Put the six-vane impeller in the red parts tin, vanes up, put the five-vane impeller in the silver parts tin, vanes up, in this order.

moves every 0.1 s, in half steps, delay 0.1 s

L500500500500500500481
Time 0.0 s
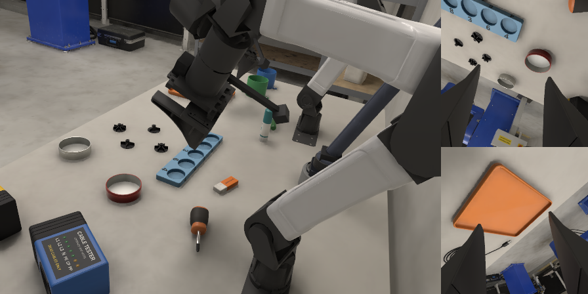C530 R518587512452587512424466444075 L501573386475589538468529410075

L496506510498502500500
L491516527496508501500
L482528550491512503500
L474536571489514506500
L470540582487514506500
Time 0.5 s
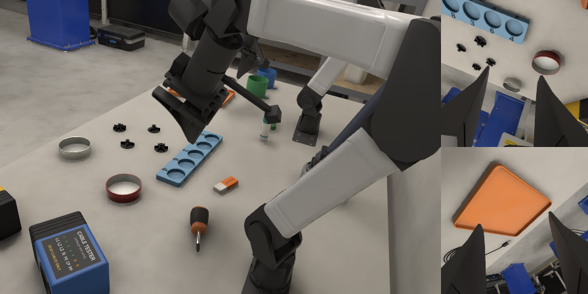C530 R518587512452587512424466444075 L498578395476591535461524411056

L468542586487510508500
L467542588488508510500
L469542590488506510500
L469544590488502510500
L468550586488500510500
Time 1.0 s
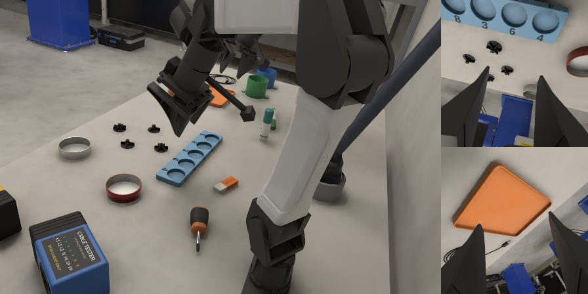C530 R518587512452587512424466444075 L491588416471592526454511412056

L469552576490498511500
L470550568492496511500
L477542551494496509500
L481534539495496507500
L488522522
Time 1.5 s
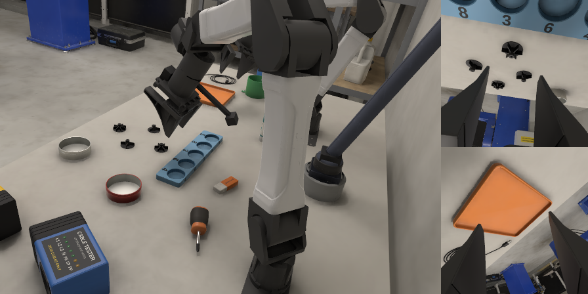C530 R518587512452587512424466444075 L484599431464591519456501410056

L494510513
hold
L497502506
hold
L492510509500500500500
L482526511498500498500
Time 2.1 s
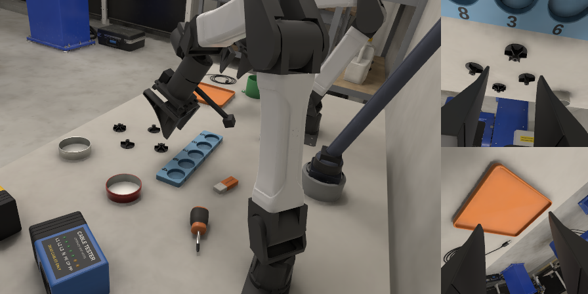C530 R518587512452587512424466444075 L483601432463591518457500410056

L475542514497502495500
L471552514497502493500
L474548512
L480538509500498498500
L487526508
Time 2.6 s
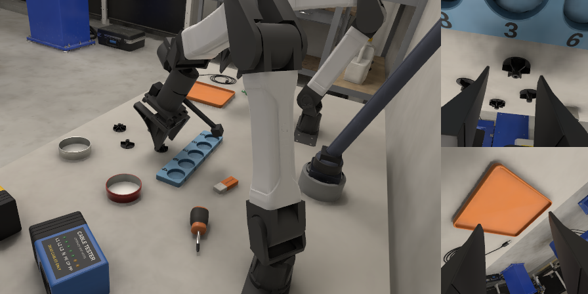C530 R518587512452587512424466445075 L478611434467593516456500410056

L491520507
L493516503
hold
L498508502500500498468
hold
